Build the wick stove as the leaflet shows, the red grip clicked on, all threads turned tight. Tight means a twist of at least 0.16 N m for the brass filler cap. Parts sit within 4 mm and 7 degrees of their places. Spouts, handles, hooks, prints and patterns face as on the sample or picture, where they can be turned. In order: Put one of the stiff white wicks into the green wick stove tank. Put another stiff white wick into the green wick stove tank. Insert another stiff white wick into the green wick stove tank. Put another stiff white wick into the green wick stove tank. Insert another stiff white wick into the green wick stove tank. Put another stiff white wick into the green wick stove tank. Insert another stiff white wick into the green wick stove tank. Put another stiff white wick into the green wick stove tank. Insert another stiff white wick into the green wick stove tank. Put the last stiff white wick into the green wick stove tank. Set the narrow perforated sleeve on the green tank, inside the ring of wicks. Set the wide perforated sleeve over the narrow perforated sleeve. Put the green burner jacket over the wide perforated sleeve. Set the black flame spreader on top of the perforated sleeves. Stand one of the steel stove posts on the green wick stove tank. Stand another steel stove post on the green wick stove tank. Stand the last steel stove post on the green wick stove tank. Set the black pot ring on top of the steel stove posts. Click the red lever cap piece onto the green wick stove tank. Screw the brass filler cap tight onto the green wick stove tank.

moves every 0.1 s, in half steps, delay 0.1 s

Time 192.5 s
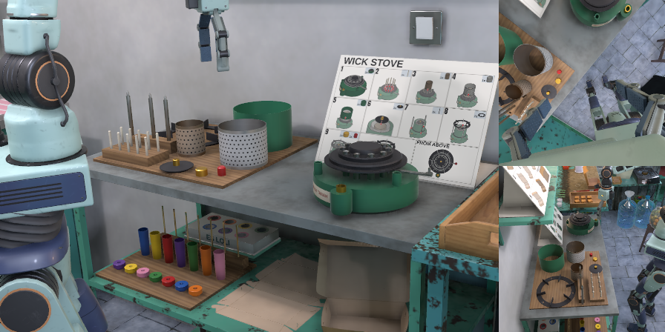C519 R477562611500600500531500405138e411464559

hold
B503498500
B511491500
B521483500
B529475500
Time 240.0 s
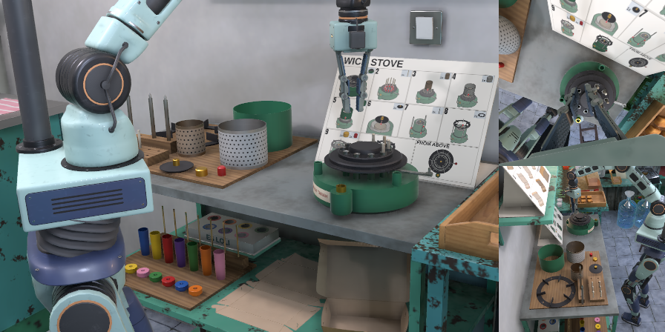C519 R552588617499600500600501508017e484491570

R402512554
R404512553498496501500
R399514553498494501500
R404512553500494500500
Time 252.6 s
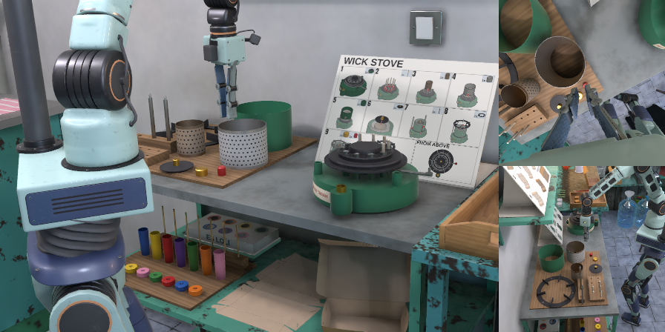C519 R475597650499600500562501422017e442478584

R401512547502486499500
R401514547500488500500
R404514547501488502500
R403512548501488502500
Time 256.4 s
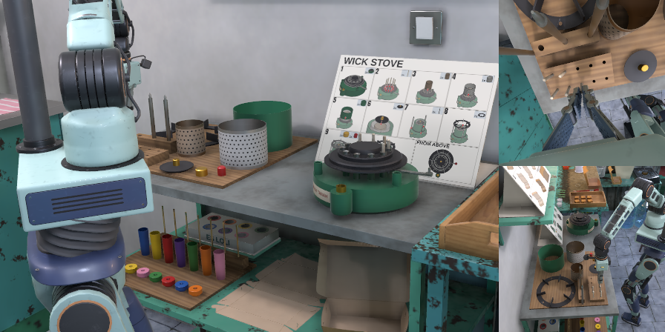C519 R408613681499600499583501444006e417498605

R507404497
R528408487500500500500
R557426472
R580454459
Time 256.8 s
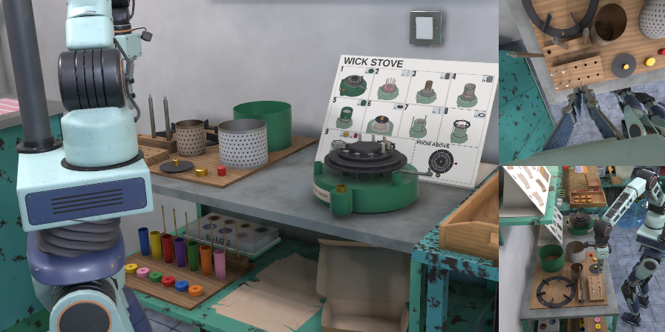C519 R413594679499600500583501444006e420490598

R592476451
R598490449
R599494448
R599494448
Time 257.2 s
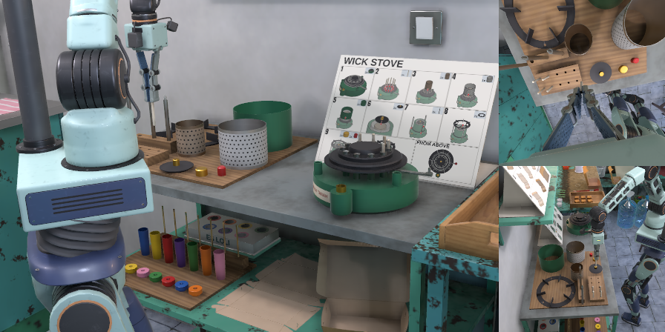C519 R435589667499600500583501444006e430480587

R598494449
R596494450
R598494449500498500500
R596494447
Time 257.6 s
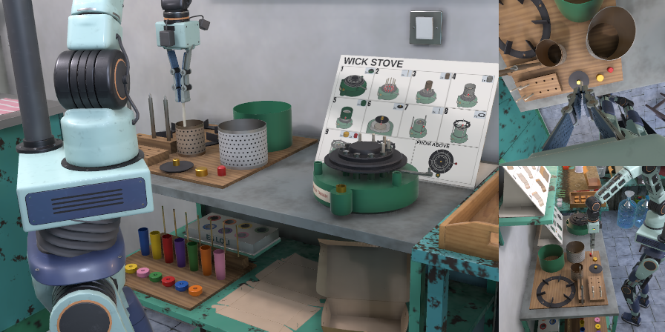C519 R454587658499600500583501444006e435476582

R596494447
R596492450
R596492450
R598492449e524500488
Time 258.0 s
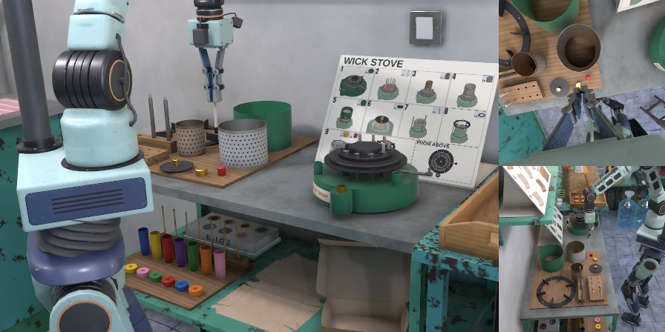C519 R475586647498600501583502445006e442474576

R598494449499500498500
R598494449
R596492450
R598492449
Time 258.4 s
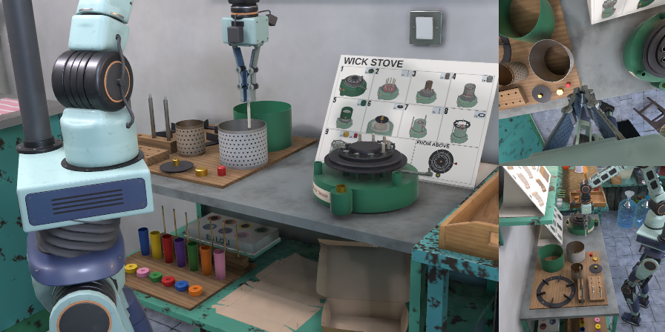C519 R500584634499600500583501445006e450474573

R596494450499498498500
R596494450
R598492449
R598492449
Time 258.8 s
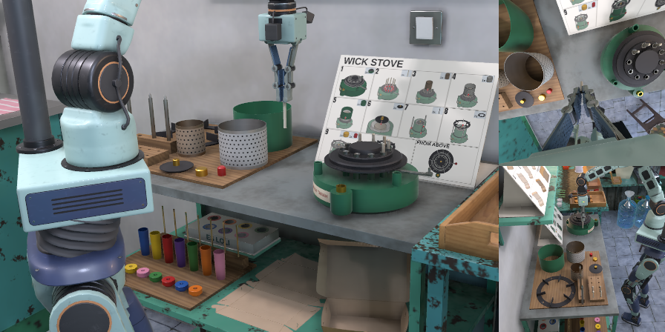C519 R521582624499600500584501445006e459477572

R596494450
R597494452
R590494455
R578494460
